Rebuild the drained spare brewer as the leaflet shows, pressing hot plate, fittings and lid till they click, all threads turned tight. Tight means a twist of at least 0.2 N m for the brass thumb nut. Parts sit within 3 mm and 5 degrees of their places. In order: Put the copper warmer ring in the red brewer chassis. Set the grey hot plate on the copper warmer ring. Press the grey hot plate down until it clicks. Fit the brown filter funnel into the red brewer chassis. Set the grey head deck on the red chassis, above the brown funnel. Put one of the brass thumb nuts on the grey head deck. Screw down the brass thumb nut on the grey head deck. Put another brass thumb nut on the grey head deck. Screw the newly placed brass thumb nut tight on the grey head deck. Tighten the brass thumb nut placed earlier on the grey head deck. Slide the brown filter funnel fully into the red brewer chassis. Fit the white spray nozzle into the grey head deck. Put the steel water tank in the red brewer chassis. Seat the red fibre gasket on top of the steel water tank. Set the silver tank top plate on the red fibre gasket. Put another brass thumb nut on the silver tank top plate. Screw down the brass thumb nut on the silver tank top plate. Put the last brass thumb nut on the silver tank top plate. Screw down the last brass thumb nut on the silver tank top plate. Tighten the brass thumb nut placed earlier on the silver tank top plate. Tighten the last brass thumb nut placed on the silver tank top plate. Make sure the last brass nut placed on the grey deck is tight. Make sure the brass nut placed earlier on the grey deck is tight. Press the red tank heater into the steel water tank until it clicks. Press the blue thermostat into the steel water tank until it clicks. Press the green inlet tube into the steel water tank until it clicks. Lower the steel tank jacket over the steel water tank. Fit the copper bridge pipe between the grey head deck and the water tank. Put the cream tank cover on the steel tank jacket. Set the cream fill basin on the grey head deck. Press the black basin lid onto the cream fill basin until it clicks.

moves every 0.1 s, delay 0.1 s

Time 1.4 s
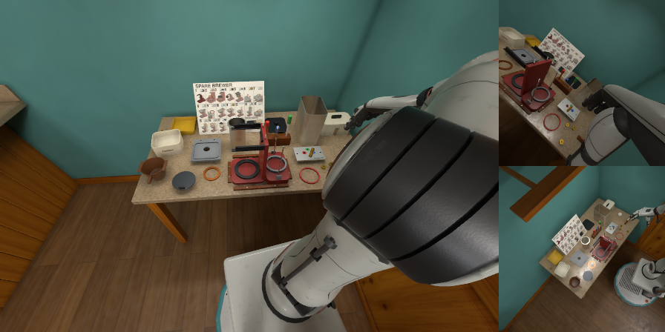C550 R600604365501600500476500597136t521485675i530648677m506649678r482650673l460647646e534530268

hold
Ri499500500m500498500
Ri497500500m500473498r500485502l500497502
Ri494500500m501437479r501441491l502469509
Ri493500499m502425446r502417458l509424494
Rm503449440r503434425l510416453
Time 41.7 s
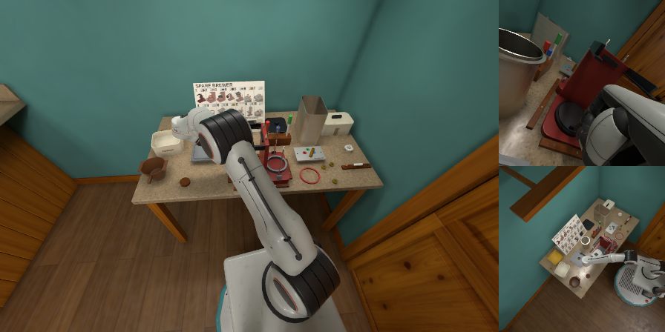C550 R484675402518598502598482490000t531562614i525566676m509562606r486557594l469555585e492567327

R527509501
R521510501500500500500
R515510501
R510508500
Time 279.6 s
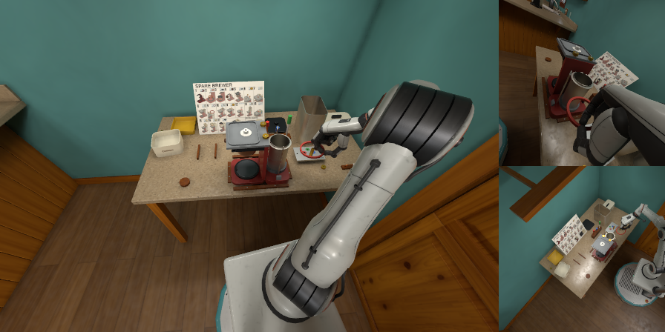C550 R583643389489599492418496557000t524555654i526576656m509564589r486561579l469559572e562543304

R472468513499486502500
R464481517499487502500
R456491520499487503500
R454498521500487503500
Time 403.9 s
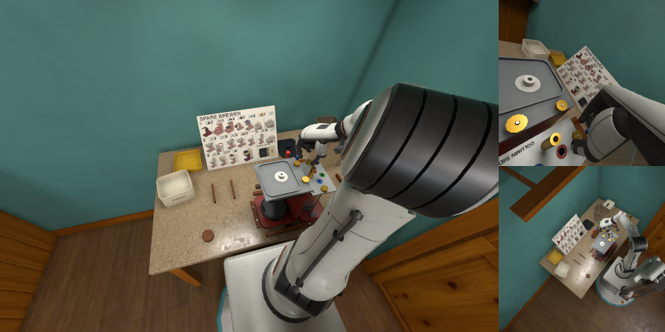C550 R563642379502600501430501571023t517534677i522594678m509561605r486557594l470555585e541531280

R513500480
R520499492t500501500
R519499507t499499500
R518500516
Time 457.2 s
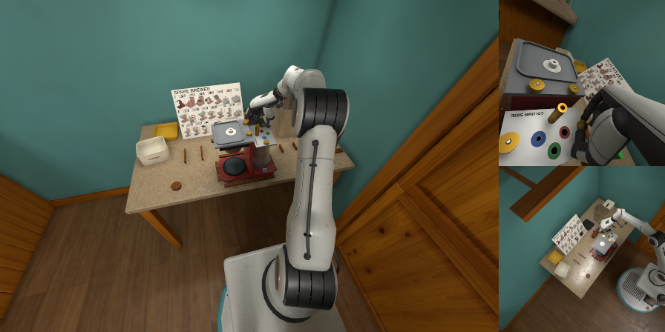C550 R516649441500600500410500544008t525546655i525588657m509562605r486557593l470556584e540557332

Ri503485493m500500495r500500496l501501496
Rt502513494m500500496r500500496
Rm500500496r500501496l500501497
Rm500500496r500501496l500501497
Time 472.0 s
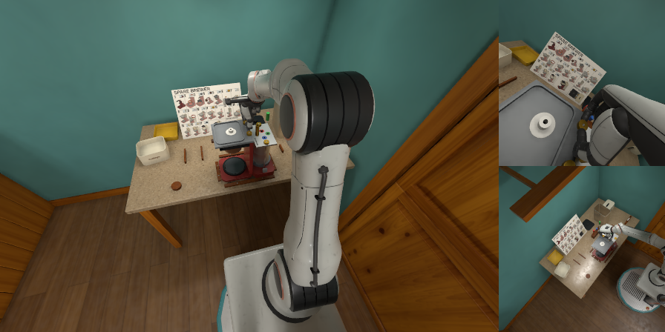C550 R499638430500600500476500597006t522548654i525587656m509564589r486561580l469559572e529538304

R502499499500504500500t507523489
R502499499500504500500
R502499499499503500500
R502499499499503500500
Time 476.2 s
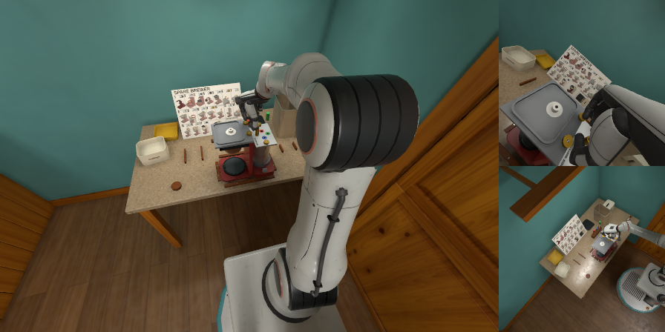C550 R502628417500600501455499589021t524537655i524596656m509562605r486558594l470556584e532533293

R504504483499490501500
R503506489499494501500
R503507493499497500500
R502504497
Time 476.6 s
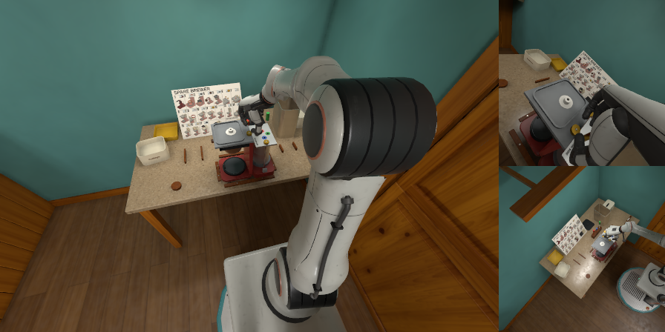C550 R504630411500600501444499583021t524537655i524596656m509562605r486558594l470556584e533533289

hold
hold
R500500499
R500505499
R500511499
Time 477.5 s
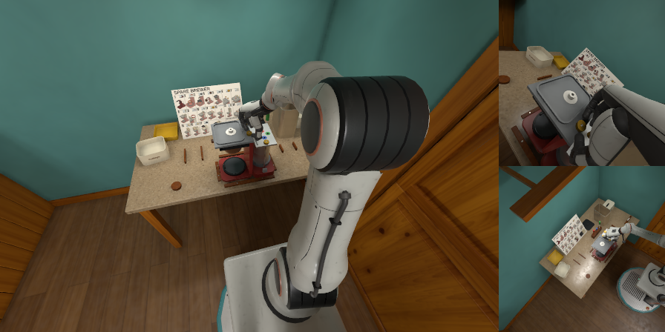C550 R504637411501600500443500582021t524537655i524596656m509562605r486558594l470556584e533533291

hold
hold
R501500499
R501501499
R501502499501500500500
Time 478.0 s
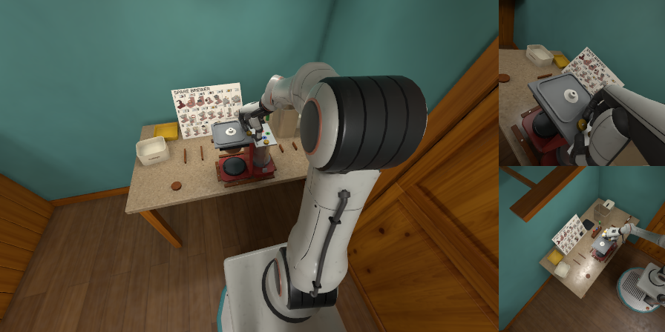C550 R504638411501600500443501582021t524537655i524596656m509562605r486558594l470556584e533533292

R500503499
R500499499500500500500i500500501
hold
hold
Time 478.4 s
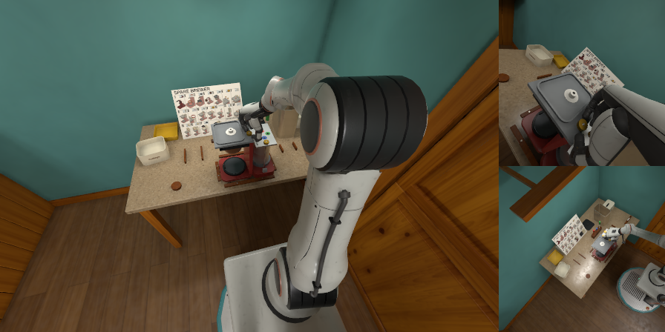C550 R504638411501600501444500583020t524537655i524596656m509562605r486558594l470556584e533533291

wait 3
Rt501502500i500498501
Rt501505500i501495500
hold
Ri500495500
Ri500495500
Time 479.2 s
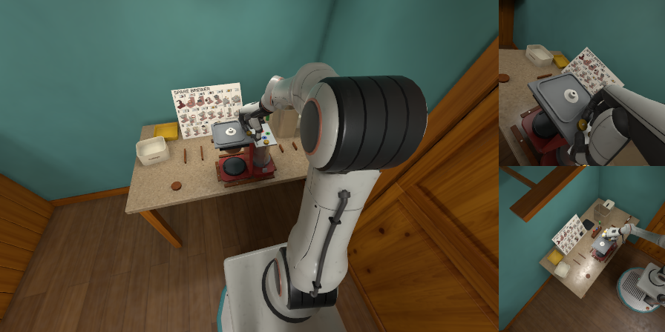C550 R504638411501600501444500583014t525542655i525592656m509562605r486558594l470556584e533533291

Rt500501500i500495500
Rt500502500i500501500
Rt500504500
Rt500504500
Rt500504500
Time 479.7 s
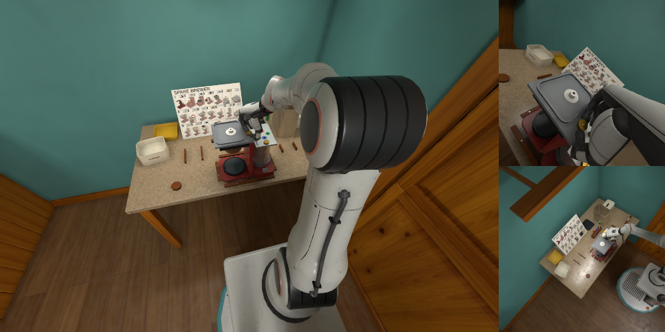C550 R504638411501600500443500583009t525546655i525590656m509562605r486558594l470556584e533533292

Rt500503500
Rt500499499i500498500
Rt500505497i501493497m500500497r500500497l500500498
Rt501510495i502488495m500499495r500500496l500500496
Rt501513494i502487494r500500496l501501496
Rm500500495r499500496l501501496
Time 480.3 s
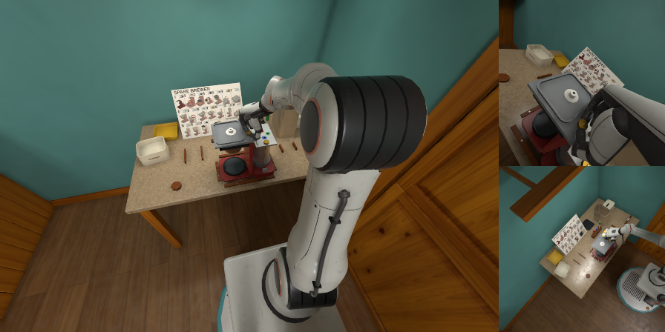C550 R504638411501600500444500583005t525548654i525588656m509561601r486557590l470556581e533533291

Rt501513495i502487495m500500495r499500496l501501497
Rm500500496r500501496l500501497
Rm500500496r500501496l500501497
Rm500500496r500501496l500501497
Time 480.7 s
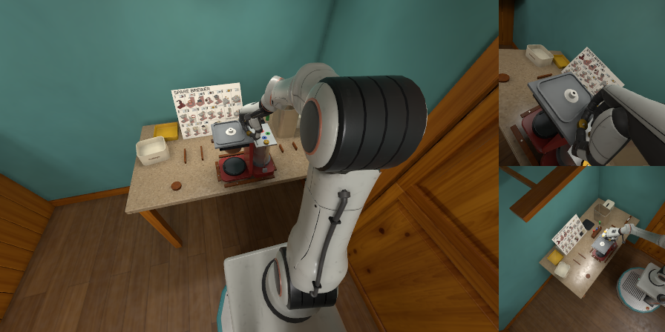C550 R504638411501600501444500583005t524549654i525588656m509561596r486558585l470558577e533533291

R501499498500503500500m500500496r500501496l500501497
R501499498500506500500m500501497r500501497l500501497
R501499498500508500500
R501499499500508500500m500502498r499502498
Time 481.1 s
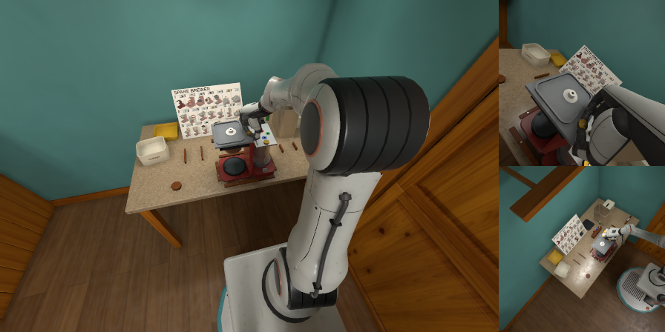C550 R504638410501600500448500586005t524549654i525588656m509562591r486559581l469559573e533533290

R501499499500508500500
R502499498501508500500
R502499498501508500500
R502499499500508500500
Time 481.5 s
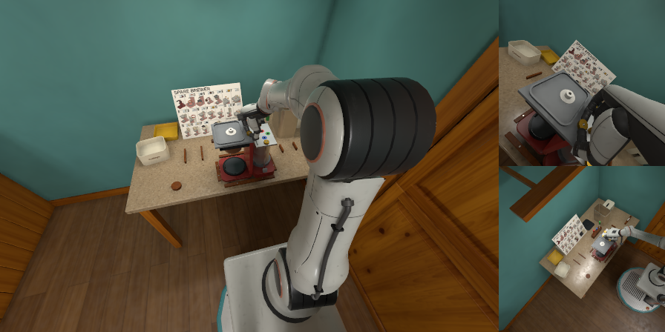C550 R504638410500600501459499591006t522549654i525588656m509564589r486560580l469559572e533532288

R502499499500507500500t505512495i503487494r500501499
R502499499500505499500
R501499499500499500500
hold
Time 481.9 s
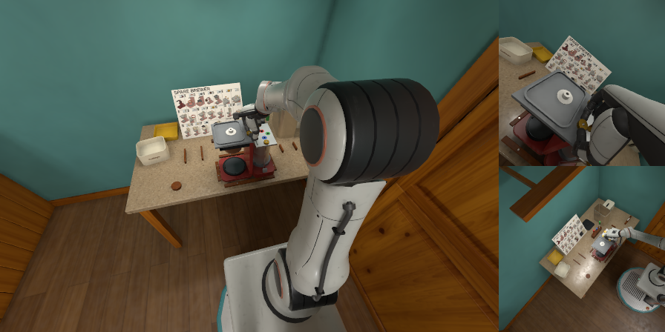C550 R504638410501600501466500594006t523549654i526588656m509564589r486561579l469559572e532532287

hold
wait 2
Rt504515493i501484492
Rt505520490i503479489
Rt505521489
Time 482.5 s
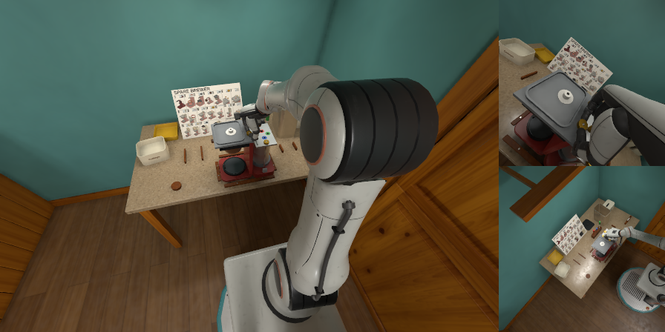C550 R504638410501600501464500593006t523549654i525588656m509564589r486561579l469559572e532532287

Rt505522489i504478489
Rt505522489
hold
R501499499500501500500
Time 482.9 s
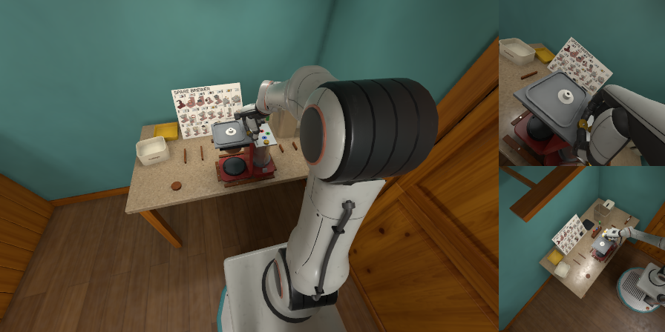C550 R504638410501600501464500593005t523549654i525588656m509564589r486561579l469559572e532532288

R501499499500504500500
R501499498500507500500
R501499498500508500500
R501499498500508500500
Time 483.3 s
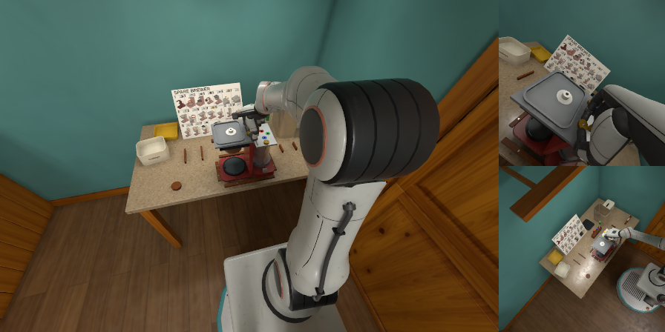C550 R504638410500600500470500595005t523549654i525588656m509564589r486561579l469559572e532532287

R502499498500508500500
R502499498500508500500
R502499498500508500500
R502499498500508500500
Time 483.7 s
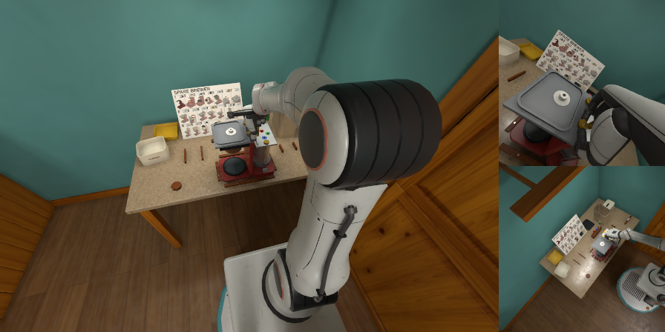C550 R504638410500600500480500598005t523549654i525588656m509564589r486561579l469559572e532532286

R502499498500509499500
R502499498500509499500
R502499498500508500500t507522489
R502499498500508500500
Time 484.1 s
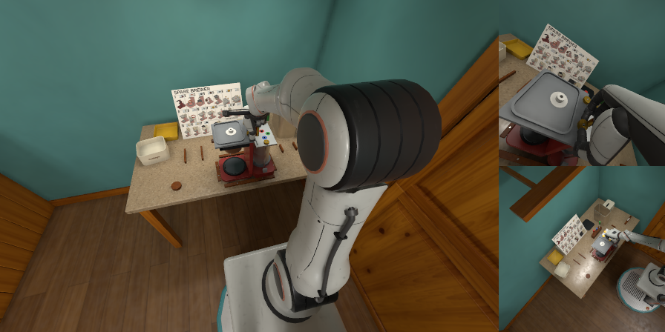C550 R504638410500600500492500600005t522549654i525588656m509564589r486561579l469559572e531532285

R502499498500507500500
R502499498500505500500
R502499498500504500500
hold
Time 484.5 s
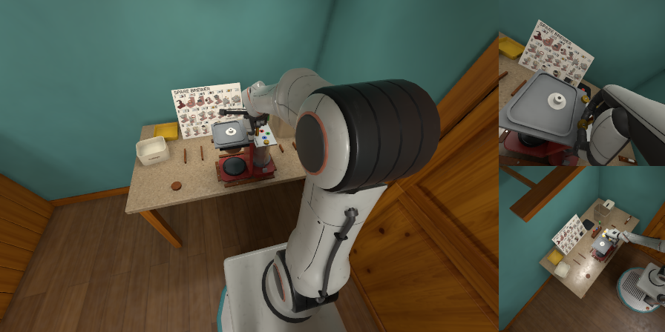C550 R504638410500600501499499600005t522549654i525588656m509564589r486561579l469559572e531532285

R503499498500503500500
R501499499500500500500
Rt508522489
hold
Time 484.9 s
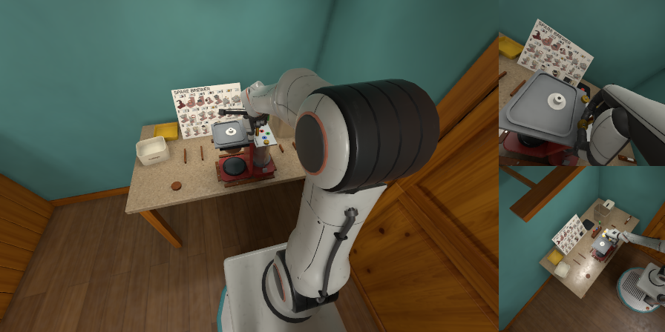C550 R504638410500600501499499600005t522549654i525588656m509564589r486561579l469559572e531532285

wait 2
Rt505513495i502487495
Rt500501500i500498500
Rt500499500i500501500
Rt500499499
Rt501499499i500501499
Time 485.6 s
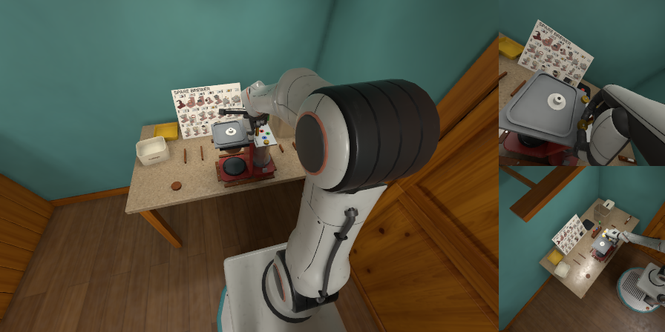C550 R504638410500600501499499600008t522547655i525589656m509564589r486561579l469559572e531532285

Rt501498500i500502500
Rt501491502i499507500m500499505r500499502l500499502
Rt501491500i499508500m500498510r500497509l500499505
Rt501494500i499507500m500498511r500499507l500498504
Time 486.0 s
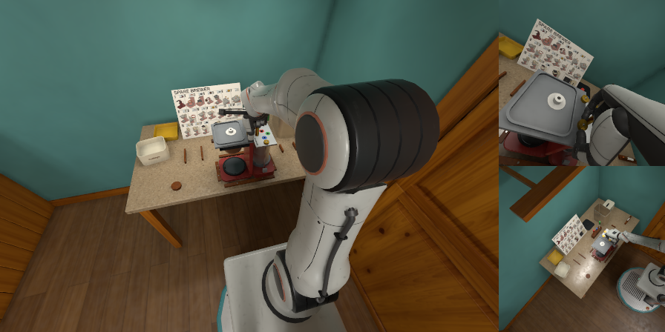C550 R504638410500600500500500600013t523544655i525592656m509563591r486561580l469559573e531532285

Ri499504501m500500508r500499504l501498507
R500498499m500500506r500500503l501499505
R500495499l500501504
R500490500r500500503l501500502
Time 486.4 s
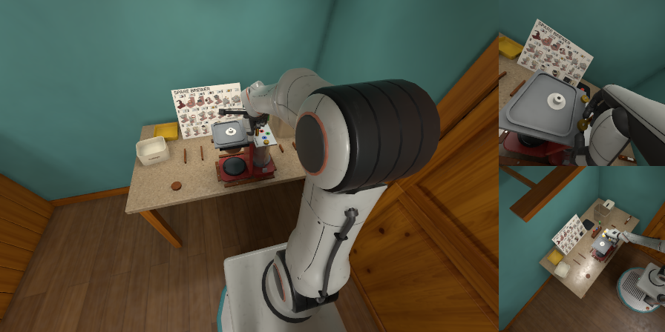C550 R504638410500600501500499600022t523537655i524599656m509562603r486558588l469556581e531532285

R501483500i500497500r500500503l501500502
R501478499r500500503l501499501
R500474499i500497500r500499502l500499501
R500475499r500499502
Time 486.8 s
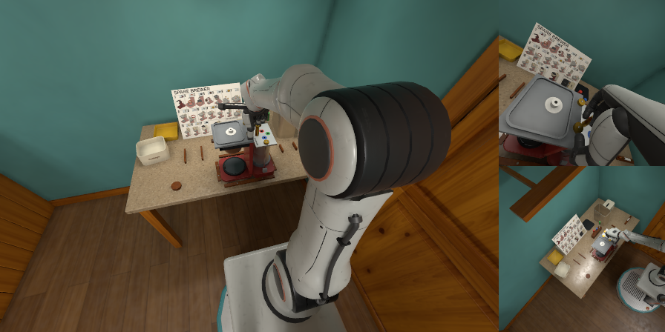C550 R504631410500600501500499600021t524537655i524597657m509561605r486558592l470557583e531531283

R500481499i500499500l501499501
R500488499
hold
hold
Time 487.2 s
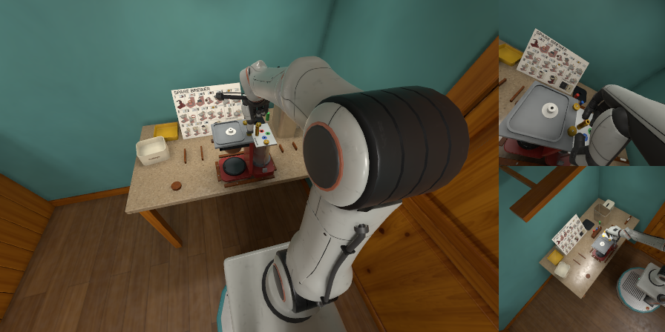C550 R504624410500600501500499600020t524538655i524596657m509561605r486557594l470555584e532531280

hold
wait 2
R501500500
hold
hold
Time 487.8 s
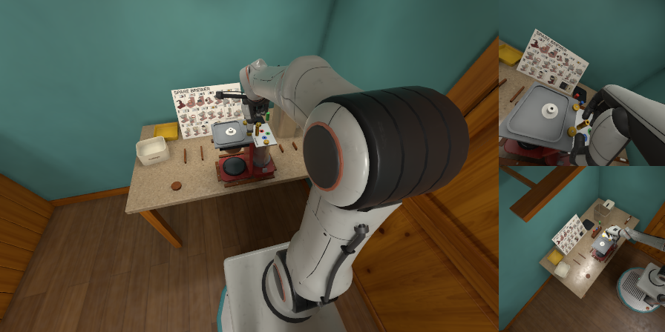C550 R504623410500600501500499600020t524538655i524596657m509561605r486557594l470555585e532531280

R501499499
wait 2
Rt501497504i500505506m499500505
Rt501484516i501520518m498505528
Rt501468522i503538520m498535559
Rt498458515i508538512m500569561
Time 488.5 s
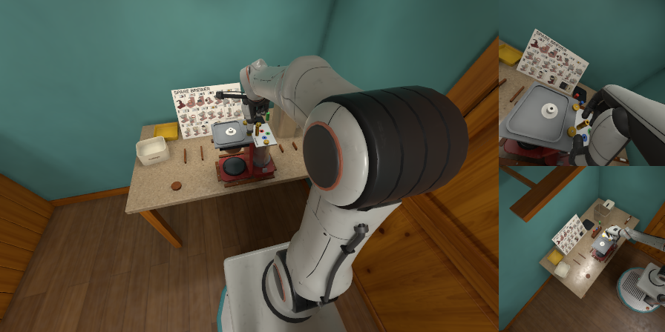C550 R504623410500600501500499600030t524532662i524605667m508561616r486557594l470555585e532531280

Rt498466503i508526501m502577537
Rt498482498i506510499m502546510
Rt499492498i503504499m501521500
Rt499497499
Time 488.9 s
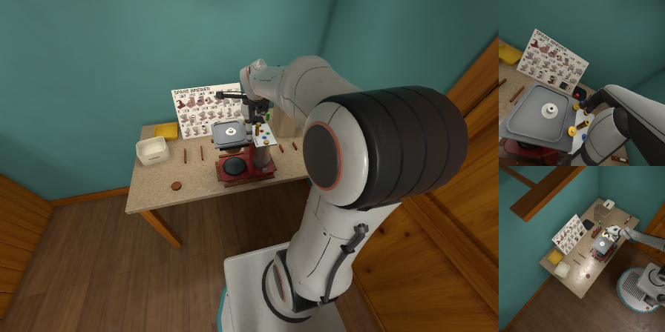C550 R504623410500600500500500600134t522487676i532644679m509642678r486557594l470555585e532531280

hold
hold
R501499505t500507501i500498500m500498500
R501499513500502500500t500512501i500493500m500492500
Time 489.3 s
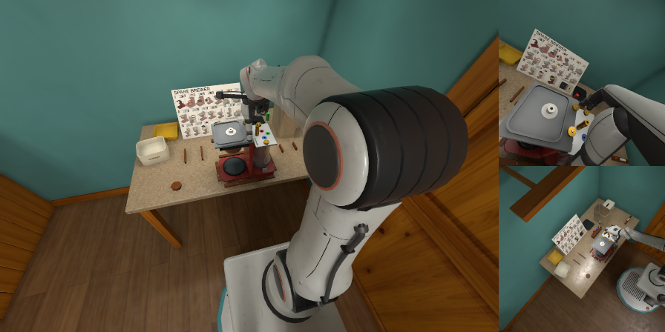C550 R504623410500600501500499600136t522484675i534647678m509649678r486557594l470555585e532531280

R500500524500503500500t500516501i500490500m500488500
R499500534500504500500t500514500i500492499m500488500
R499500544500506500500t500514500i500491499m500488500
R499499550501507500500t499514500i500489500m500488500
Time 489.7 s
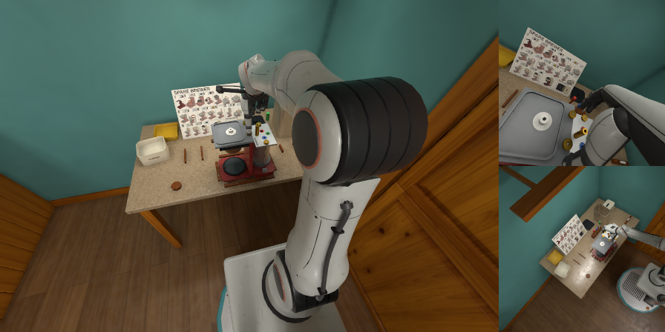C550 R503623420500600500504500600112t522502676i534635678m509636678r486557594l470555585e530533290

R499500554501507500500t500516500i500488500m500488500
R499500553501507500500t500513500i500488500m500488500
R499502552502507500500t500510500i500488500m500488500
R499505549502507500500t500508500i500488500m500488500
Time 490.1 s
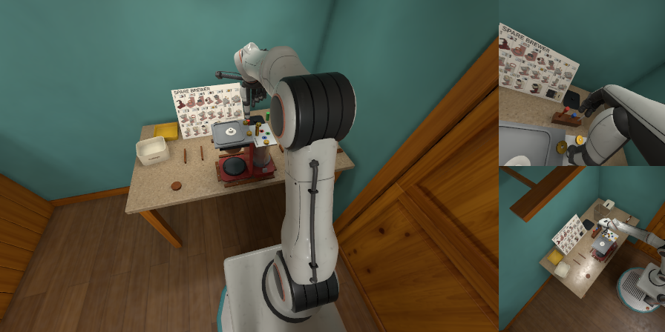C550 R503623443500600499515501599078t522521676i533620678m509620678r486557594l470555585e525541311

R499514544502506500500t500508500i500488500m500488500
R499524539502505500500t500508500i500488500m500488500
R499535533502504500500t500508500i500488500m500488500
R500541527502504500500t500499500i500498500m500498500
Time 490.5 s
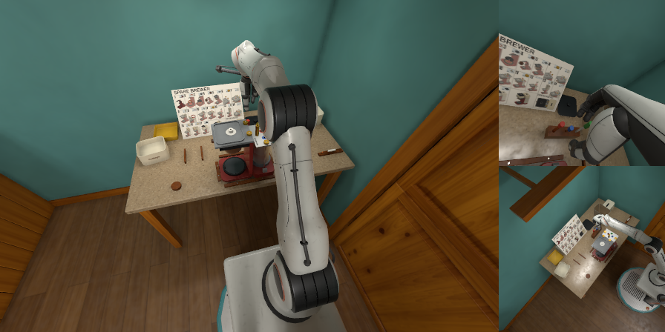C550 R502630462500600499523501597052t521531676i534604678m509604678r486557594l470555585e522556329

R500541519t501508499i500495499m500496499r500500498l500501499
R499535513502502500500t499500500i500497500m500498500r500499500l500501500
R500524507t500503500i500496500m500496500r500500501
R500515503t500502500i500499500m500499500r500500501
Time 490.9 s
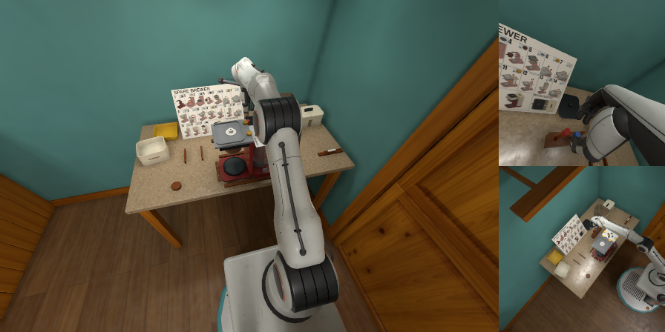C550 R502647472500600499528501596039t522537676i534596678m509597677r486557593l470556584e520567339

R500506500t501519496i499492498m500492497r500501497l500500498
Rt500500501i500499500m500498500r499500500l500499500
Rt500503500i500498500m500498500r499500500l500499500
Rt499492502i501503501m500502502r500500502l501500501
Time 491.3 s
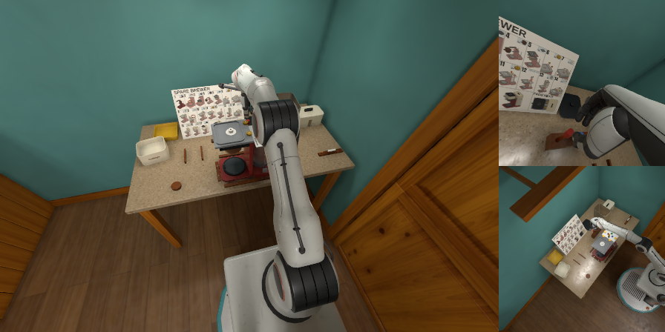C550 R502651473500600500528500596023t522547675i533591677m509592676r486557592l470556584e519569340

hold
Rm500501501
hold
hold
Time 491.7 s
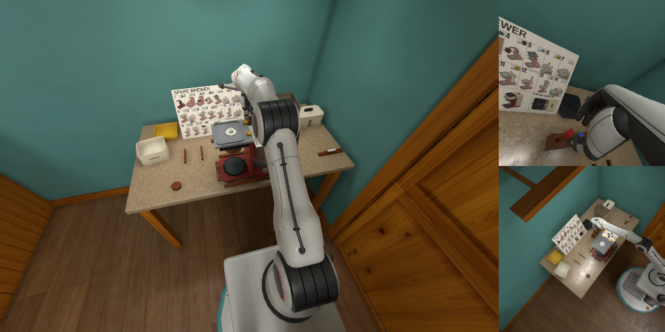C550 R501651473500600500528500596034t521539677i534594678m509594678r486557594l470556585e519569340

hold
R500505499
R499512499
R498519500499500500500
R498520500
R499518500
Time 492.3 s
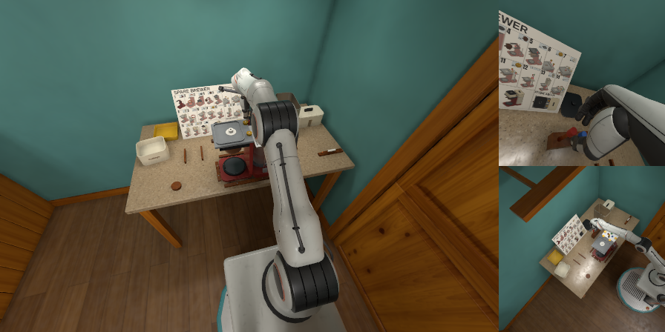C550 R501656473500600500528500596034t521539677i534594678m509594678r486557594l470556585e519571341

R500513499
R501508499
R501505499
hold
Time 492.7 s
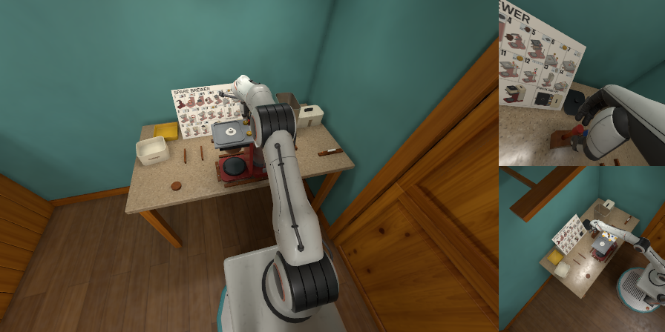C550 R500663473500600500528500596034t521539677i534594678m509594678r486557594l470556585e518573342

hold
hold
Rt500504500i500498500m500497500
Rt500506500i500496500m500495500
Rt500506500i500495500m500494500
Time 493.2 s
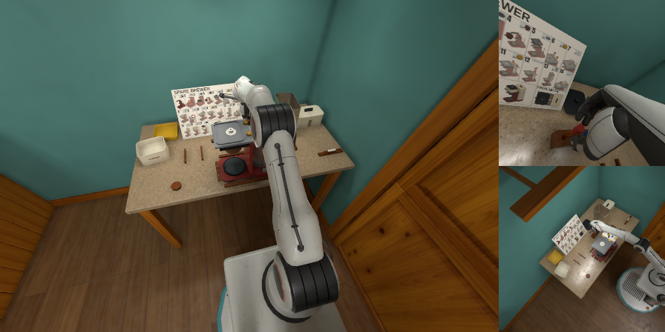C550 R501663473500600500528500596032t521540677i534593678m509593678r486557594l470556585e518573342

Rt500505500i500495500m500494500
Rt500505500i500495500m500494500
Rt500505500i500495500m500494500
Rt500505500i500495500m500494500
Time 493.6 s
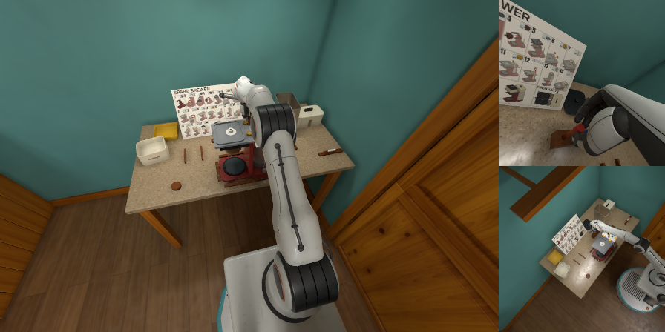C550 R501663473500600500528500596018t521547677i534587678m509585678r486557594l470556585e518573342

Rt500500499i500495500m500499499
Rt500500499i500495500
Rt500507498i499498499m500496498
Rt501517496i498496498m500492497r500500497l500500497
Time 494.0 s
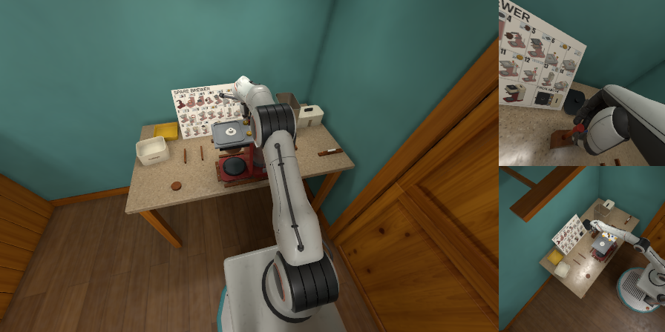C550 R501663473500600500528500596014t521547677i534581678m509583678r486557594l470556585e518573342

Rt502522494i498494497m500490497r500500496
Rt502519494i499492497r500500496l501500496
Rm499489496r500500496l501501496
Rr500500496
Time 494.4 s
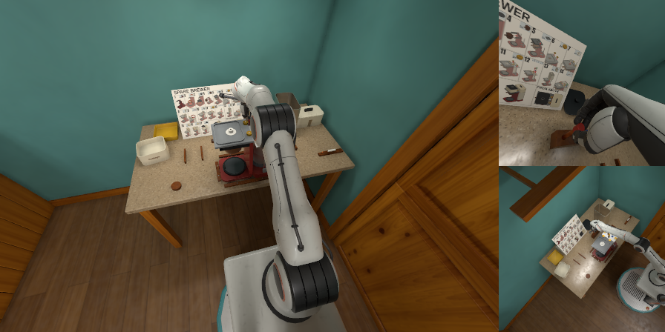C550 R501663473500600500528500596011t522551677i534582678m509583679r486557590l470556581e518573342

Rr500501496l501501497
Ri498492497r500501496l500501497
hold
R501496499r499501496l500501497
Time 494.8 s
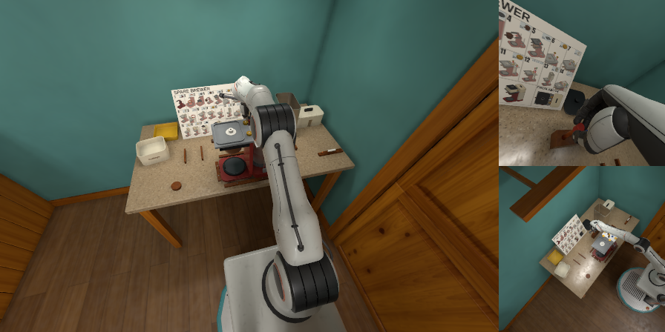C550 R501663473500600500528500596010t522551677i534582678m509582678r486558585l470558577e518573342

R501492499
R500484499r500501497l500501497
R500475499r500502498
R500464499500501500500t501519494i498491497
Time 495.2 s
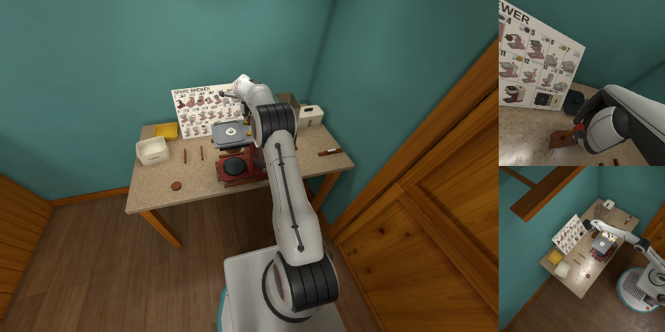C550 R501661473500600500528500596010t522551677i534582678m509582678r486558581l469559573e519572342

R501458497500502500500t501521493i498490497m500488495r499502499
R502453494500504500500t502524492i497489496m499487494
R504450490499506500500t502525491i497488496
R506448488499508500500
